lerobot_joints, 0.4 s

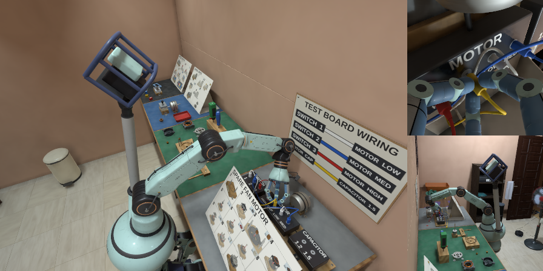R joints 3 40 62 -33 93 131, 511 -161 81, -39 -53 -75, -47 -59 66, 11, tips 0 -10 142, 14 5 145, -14 5 145. Torso joints 157. Base. Camera 101 -639 899, 18 78 -59, 95 -29 -9
{"j1.pos": 2.6, "j2.pos": 39.7, "j3.pos": 61.5, "j4.pos": -32.6, "j5.pos": 93.0, "j6.pos": 131.4, "grip.pos": 8, "thumb_x.pos": 0.0, "thumb_y.pos": -9.8, "thumb_z.pos": 142.1, "index_x.pos": 14.3, "index_y.pos": 4.9, "index_z.pos": 144.6, "middle_x.pos": -14.5, "middle_y.pos": 4.8, "middle_z.pos": 144.8, "t1.pos": 156.6, "forward.pos": 0.0, "left.pos": 0.0, "turn_left.pos": 0.0}

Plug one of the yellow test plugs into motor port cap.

{"j1.pos": 3.9, "j2.pos": 36.9, "j3.pos": 63.5, "j4.pos": -29.3, "j5.pos": 90.0, "j6.pos": 129.4, "grip.pos": 14, "thumb_x.pos": 0.0, "thumb_y.pos": -18.1, "thumb_z.pos": 145.3, "index_x.pos": 15.8, "index_y.pos": 8.2, "index_z.pos": 145.6, "middle_x.pos": -17.0, "middle_y.pos": 8.2, "middle_z.pos": 145.8, "t1.pos": 156.6, "forward.pos": 0.0, "left.pos": 0.0, "turn_left.pos": 0.0}
